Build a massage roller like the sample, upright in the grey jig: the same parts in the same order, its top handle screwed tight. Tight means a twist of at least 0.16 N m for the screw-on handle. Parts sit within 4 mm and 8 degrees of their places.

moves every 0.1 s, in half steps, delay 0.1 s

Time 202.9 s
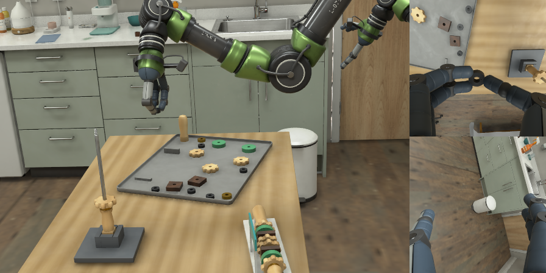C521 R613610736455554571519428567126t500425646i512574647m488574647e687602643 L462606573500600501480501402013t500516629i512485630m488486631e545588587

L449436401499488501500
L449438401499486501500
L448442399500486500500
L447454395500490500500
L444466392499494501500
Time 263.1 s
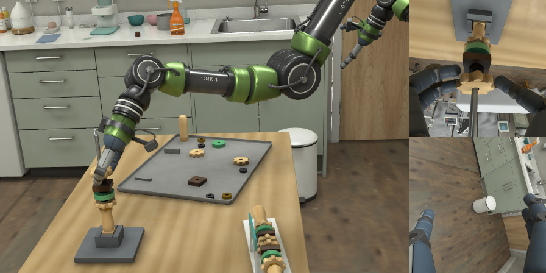C521 R613610736455554571519428567126t500425646i512574647m488574647e687602644 L436627526455589504491500400047t500533632i512469632m488468633e544587568

hold
L521488500
L543480500
L571482504
L587492514501500499500t500496497i500504497m500504497
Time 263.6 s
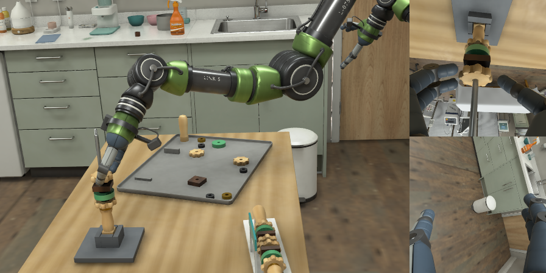C521 R613610736455554571519428567126t500425646i512574647m488574647e687602644 L438625526455589504491500400052t500536633i512466634m488466634e547588568

L587510532501500489500t500498500i500501500m500502500
L579524550500502479500t500496498i500503499m500503499
L573538567500502470500t500501500i500499500m500499500
L573546577499502469500t500498499i500502499m500502499
L576548582499502469500t500496499i500503499m500503499
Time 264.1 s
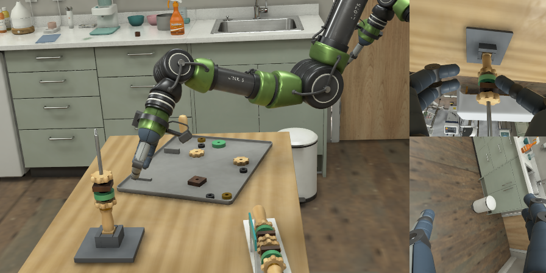C521 R613610736455554571519428567126t500425646i512574647m488574647e687602644 L456628534464593504491501400047t500532631i512468632m488468632e558595573

L577548584499502469500t500494498i500504499m500504499
L577548584500502467500t500500499i500501499m500501499
L577550584500502467500
L574550584500502467500
L574550584499502469500
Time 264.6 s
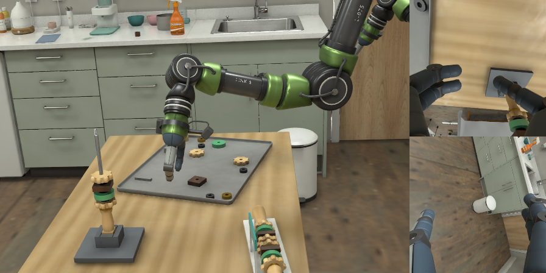C521 R613610736455554571519428567126t500425646i512574647m488574647e687602644 L473639552487599503490502401042t500530630i512471631m488471631e566598580

L573548582500504467500
L575548581500504467500
L572546578500502467500
L569546575500502470500
L569544575
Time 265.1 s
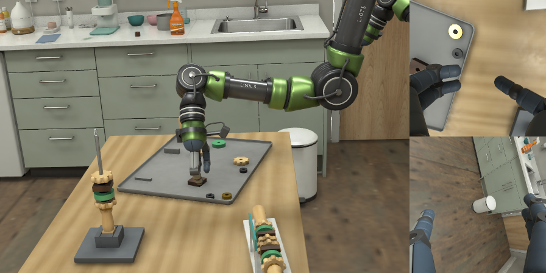C521 R613610736455554571519428567126t500425646i512574647m488574647e687602644 L489650570511599503489504401043t500531630i512471631m488470631e571600584

L572542575
L563534565
L548524548
L527514527
hold
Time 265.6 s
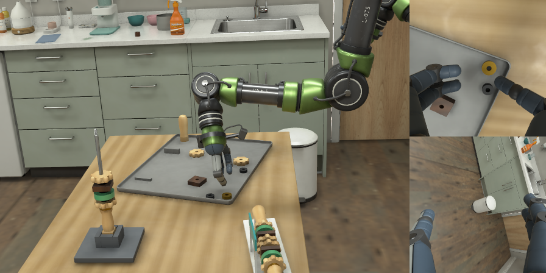C521 R613610736455554571519428567126t500425646i512574647m488574647e687602644 L503659585519598502488505401043t500531630i512471631m488470631e580602586

hold
hold
L501498499
L503500500500498500500
L503508500500494500500
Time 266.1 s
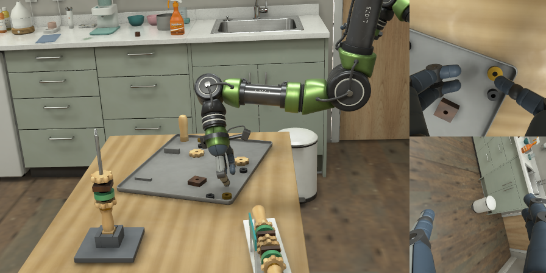C521 R613610736455554571519428567126t500425646i512574647m488574647e687602644 L504660587519598503488505401043t500531630i512471631m488470631e581602587

L500518500500490500500
L500524500500490500500
L499526501500490500500
L500524500
L501520499
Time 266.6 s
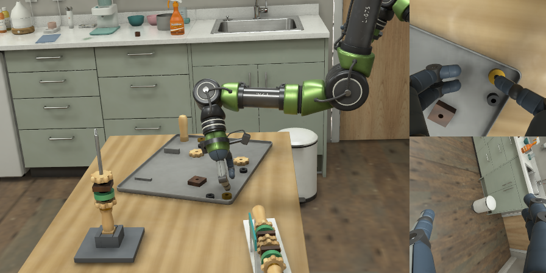C521 R613610736455554571519428567126t500425646i512574647m488574647e687602644 L504664587519598504494505400043t500531630i512471631m488470631e579602587

L501512499
L503504500
L503502513
L503502524
L503500524
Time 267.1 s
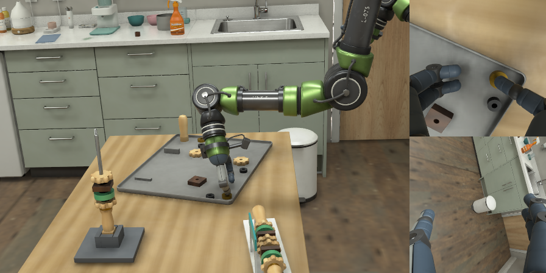C521 R613610736455554571519428567126t500425646i512574647m488574647e687602644 L504667587519598504496505400043t500531629i512471631m488470631e579601587

L502498514
L504486504
L501472499i500505500m500504500
L501470489500500506500m500505500
L501476477498500513500i500505500m500505500
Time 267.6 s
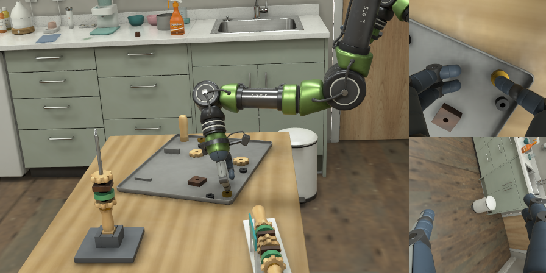C521 R613610736455554571519428567126t500425646i512574647m488574647e687602644 L504665590519598504496505400043t500531630i512471631m488471631e579601587

L502488466496498522500t500499500i500501500m500501500
L501494459494498527500t500496499i500502499m500501499
L501496465494498524500t500497500i500503500m500503500
L500498473495498518500t500495500
Lt500495500
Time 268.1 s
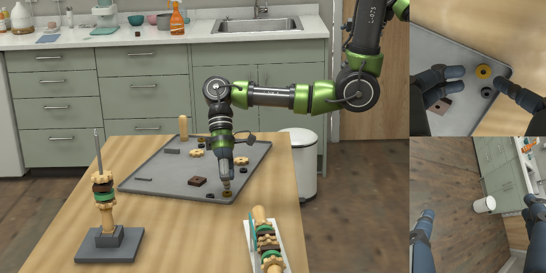C521 R613610736455554571519428567126t500425646i512574647m488574647e687602644 L504662584505600501496501400035t500528629i512477630m488476630e587603585

Lt500499500i500501500
Lt500498499i500502499m500503499
L501498499t500498500i500499500m500501500
Li500499500m500499500
Li500499500m500499500
hold
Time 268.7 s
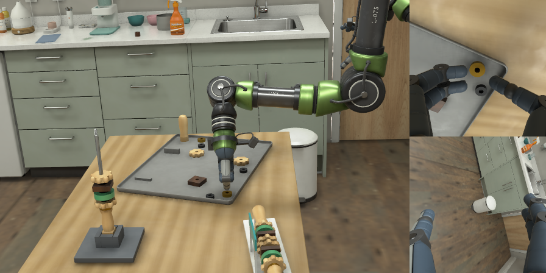C521 R613610736455554571519428567126t500425646i512574647m488574647e687602644 L503662582501600500497500400028t500523629i512478630m488479630e589603585

L501500499501504501500
L501504499501510501500
L501512499501512501500
L501522499500512500500
L503530497
L501534499
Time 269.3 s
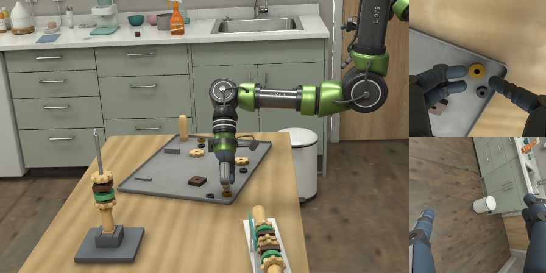C521 R613610736455554571519428567126t500425646i512574647m488574647e687602644 L503664582500600500491500400028t500523629i512478630m488478630e590603585

L501528499t500495500i500505500m500505500
L501518499
L501508499t500495500i500505500m500505500
Lt500496500i500505500m500505500
Lt500501500i500505500m500502500
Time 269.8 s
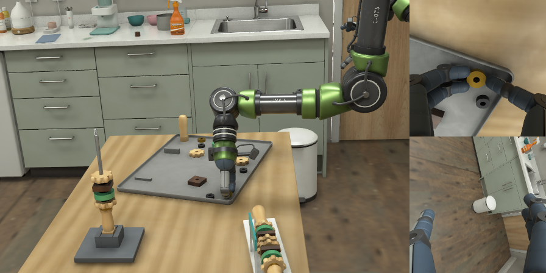C521 R613610736455554571519428567126t500425646i512574647m488574647e687602644 L503669582500600500489500401019t500518629i512482630m488483630e590603585

Lt500499500i500500499
Lt500497499i500501499m500502499
Lt500495498i500502498m500503498
Lt500495498
Lt500495498i500504498m500504498
L503496500
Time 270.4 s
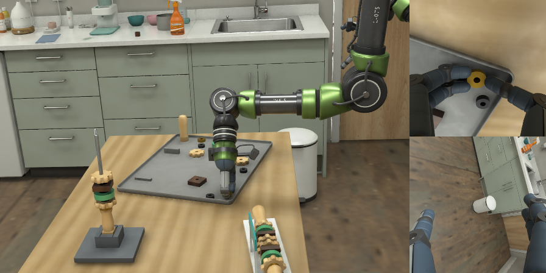C521 R613610736455554571519428567126t500425646i512574647m488574647e687602644 L503669582500600500489500401016t500517628i512483630m488484630e589603585

L503484500
L500464497
L496440496
L488422487
L474406477
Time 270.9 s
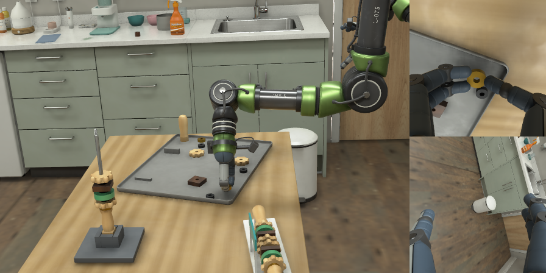C521 R613610736455554571519428567126t500425646i512574647m488574647e687602644 L502661581500600500489500401016t500517628i512483630m488483631e590603585

L460400464
L448400453
L438404445
L435406442
L433406442
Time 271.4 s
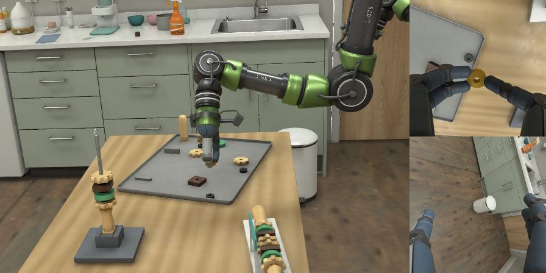C521 R613610736455554571519428567126t500425646i512574647m488574647e687602644 L491639571500600501489501401016t500517628i512483630m488483631e577601585

L434406441499498501500
L434406441
L435408442
L434408444
L434408444
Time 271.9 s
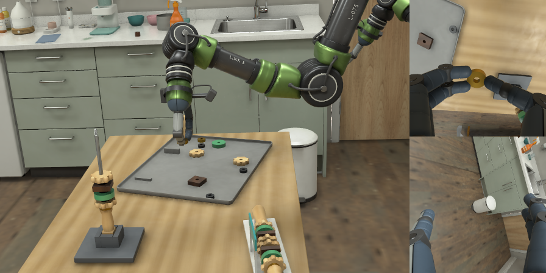C521 R613610736455554571519428567126t500425646i512574647m488574647e687602644 L477621560500600500490500400016t500517628i512483630m488483631e561597582

L435406442
L435406442
L434408441500498500500
L433410442
L429418438
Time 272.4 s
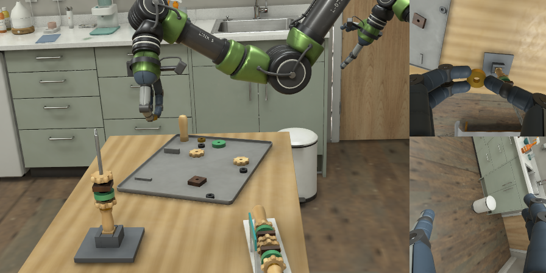C521 R613610736455554571519428567126t500425646i512574647m488574647e687602644 L462601547500600500491500400016t500517628i512483630m488483631e541586576

L422432433
L418452426
L414474424
L423492432
L441504448
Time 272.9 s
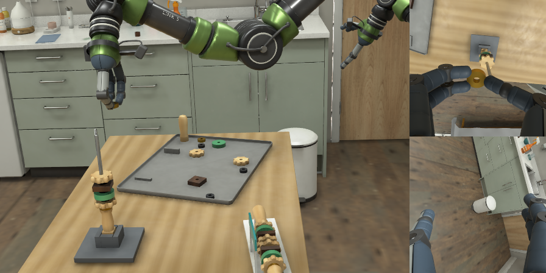C521 R613610736455554571519428567126t500425646i512574647m488574647e687602643 L443590532501600501491501400016t500517628i512483630m488483631e524568568

L465506467
L484504485t500497499m500505497
hold
hold
hold
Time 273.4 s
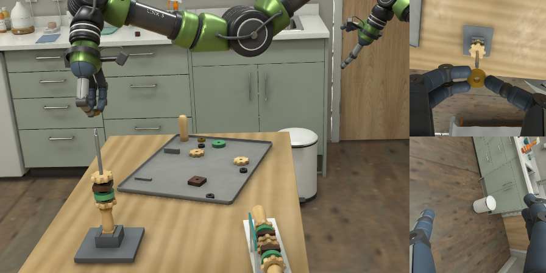C521 R613610736455554571519428567126t500425646i512574647m488574647e687602644 L436591526500600500491500400016t500517629i512484630m488484630e518560564

hold
L503516500
L503532500
L503542500
L503538500
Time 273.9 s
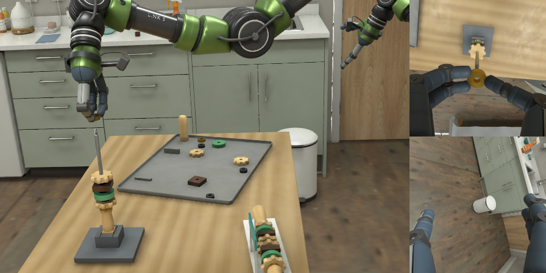C521 R613610736455554571519428567126t500425646i512574647m488574647e687602644 L436595526500600500491500400016t500517629i512484630m488484630e519561564

L506534500
L504530499500500503500
L504528499
L504528499500500506500
L504532499501500513500
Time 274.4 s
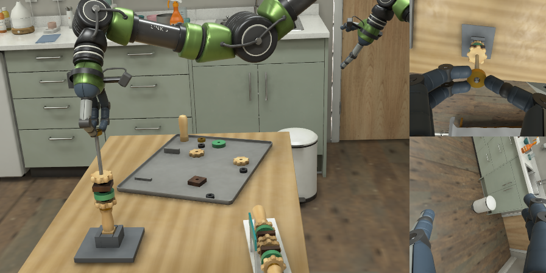C521 R613610736455554571519428567126t500425646i512574647m488574647e687602644 L436603526499600500491500400016t500517629i512484630m488484630e520563565

L506538500501500523500
L506542500502500533500
L506548500503500540500
L507552499503500543500
L506552500505500541500
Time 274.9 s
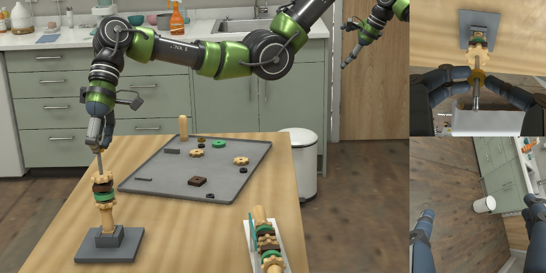C521 R613610736455554571519428567126t500425646i512574647m488574647e687602644 L436612526479598502491500400016t500517629i512484630m488484630e529574566

L506550500504500534500
L504546499503500524500t500497499i500503499m500504498
L503534500t500499500i500501500m500501500
L503520500500500506500t500501500i500499500m500499500
Lt500502500i500498500m500498500
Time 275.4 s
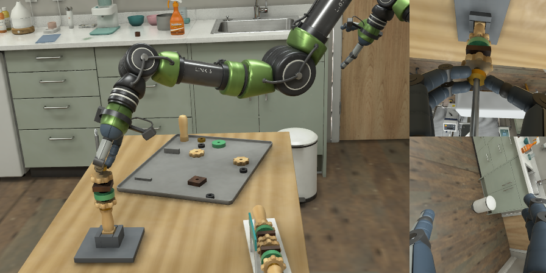C521 R613610736455554571519428567126t500425646i512574647m488574647e687602644 L436622526460591504491500400017t500518629i512483631m488483631e542585567

Lt500504500i500496500m500496500
Li500496500m500496500
Lt500503500m500496500
Li500498500
L507496499
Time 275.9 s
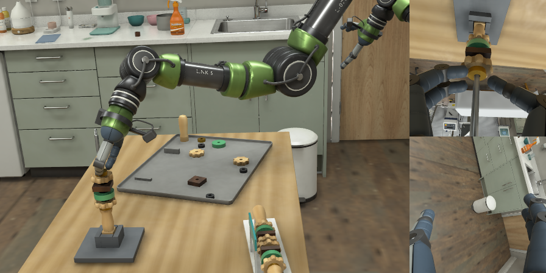C521 R613610736455554571519428567126t500425646i512574647m488574647e687602644 L436623526459591503491500400026t500522629i512479631m488479631e542585567

L523486499t500501501
L544478498
L567482515
L580496536t500504500i500496500m500496500
L574512568499506496500t500513503i500487503m500488503
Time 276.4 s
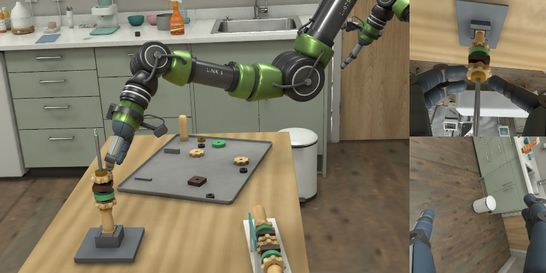C521 R613610736455554571519428567126t500425646i512574647m488574647e687602644 L444620527459591503491500400028t500523630i512478631m488478631e547588568

L557524594498510489500t500512503
L542532613497514484500
L534538620497512484500i500497501
L533538621497512487500
L535538621498512489500
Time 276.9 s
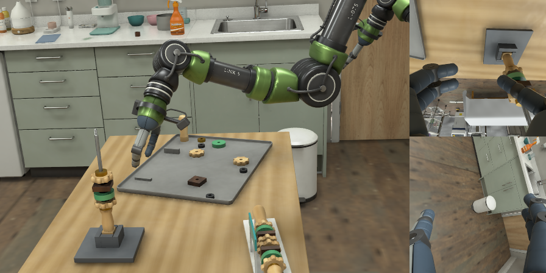C521 R613610736455554571519428567126t500425646i512574647m488574647e687602644 L455627549467594504484498401052t500535633i512466634m488466633e558595577

L535536621498512489500
L535536621497512487500
L534536620498512486500
L534538620498512486500
L533538621498510489500
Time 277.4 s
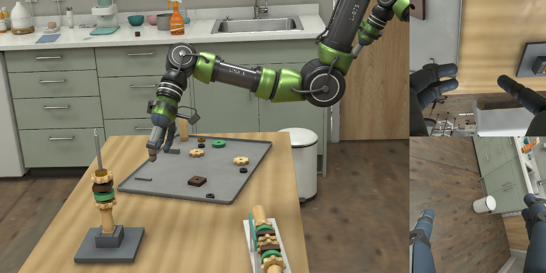C521 R613610736455554571519428567126t500425646i512574647m488574647e687602644 L462635576477597504475498403052t500536633i512465634m488466633e564598585

L534538622498512489500
L535536621498512489500
L535536621499512487500
L534536620498510486500
L533536621497510487500
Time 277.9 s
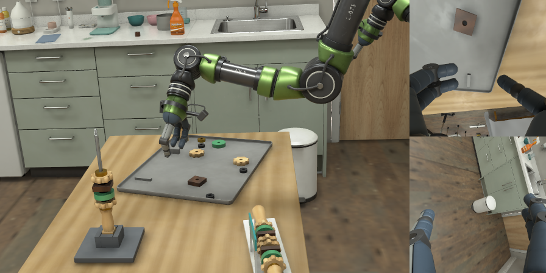C521 R613610736455554571519428567126t500425646i512574647m488574647e687602644 L470644603486599503466498406052t500536633i512465634m488466633e566598592

L533536621497512487500
L533538621497512487500
L533538621498514486500
L533538621499512487500
L534538620499510490500
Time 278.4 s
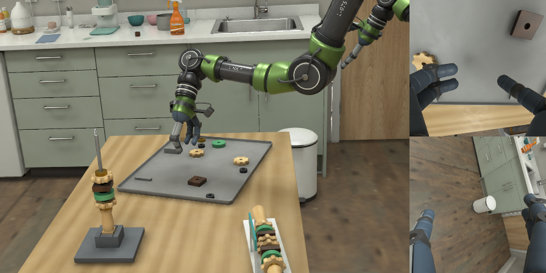C521 R613610736455554571519428567126t500425646i512574647m488574647e687602644 L477653630496600500458499409052t500536633i512465634m488466633e562595602

L533538612
L529534592
L521526569
L513514539
L507504517
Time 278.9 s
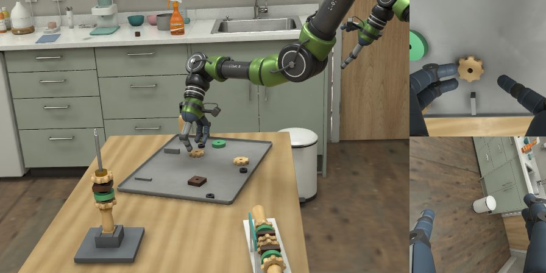C521 R613610736455554571519428567126t500425646i512574647m488574647e687602643 L483661651500600499455499411052t500536633i512465634m488466633e557590613

hold
hold
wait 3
L500498497
L499498499
hold
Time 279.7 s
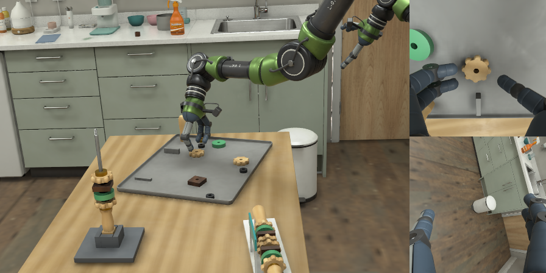C521 R613610736455554571519428567126t500425646i512574647m488574647e687602643 L483661653500600500455500411052t500536633i512465634m488466633e557589615

hold
hold
L501512499
L501526499
L501534499
